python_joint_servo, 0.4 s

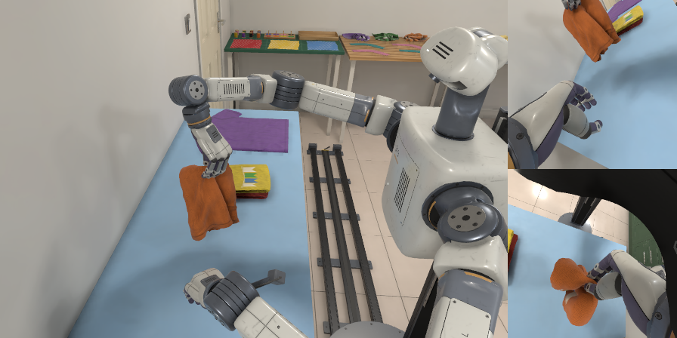R joints 99 16 -83 61 112 -109 -106, 587 -90 283, 28 -12 -95, -88 37 -31, 0, tips 15 37 125, 22 51 126, 4 50 126, -13 47 121, -28 49 110. L joints 56 62 -58 106 92 -53 -24, 539 215 131, 7 -12 -99, -53 84 -14, 33, tips 14 -23 124, 21 -71 125, 4 -71 125, -13 -72 122, -28 -73 109. Torso joints 653. Base. Camera 424 711 816, 5 -83 -55, -100 -7 1
right.servo_j([1.735, 0.284, -1.453, 1.067, 1.960, -1.895, -1.854])
right.gripper.move(0.000)
right.move_thumb(0.015, 0.037, 0.125)
right.move_index(0.022, 0.051, 0.126)
right.move_middle(0.004, 0.050, 0.126)
right.move_ring(-0.013, 0.047, 0.121)
right.move_little(-0.028, 0.049, 0.110)
left.servo_j([0.974, 1.081, -1.004, 1.846, 1.610, -0.932, -0.417])
left.gripper.move(0.033)
left.move_thumb(0.014, -0.023, 0.124)
left.move_index(0.021, -0.071, 0.125)
left.move_middle(0.004, -0.071, 0.125)
left.move_ring(-0.013, -0.072, 0.122)
left.move_little(-0.028, -0.073, 0.109)
torso.move(0.653)
base.move(0.000, 0.000, 0.000)

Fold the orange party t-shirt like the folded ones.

right.servo_j([1.802, 0.310, -1.572, 1.139, 1.981, -1.875, -2.118])
right.move_thumb(0.017, 0.055, 0.118)
right.move_index(0.020, 0.040, 0.121)
right.move_middle(0.005, 0.045, 0.124)
right.move_ring(-0.012, 0.047, 0.122)
left.servo_j([0.973, 1.081, -1.004, 1.846, 1.609, -0.931, -0.417])
left.move_thumb(0.015, -0.024, 0.124)
left.move_little(-0.028, -0.074, 0.109)
torso.move(0.654)
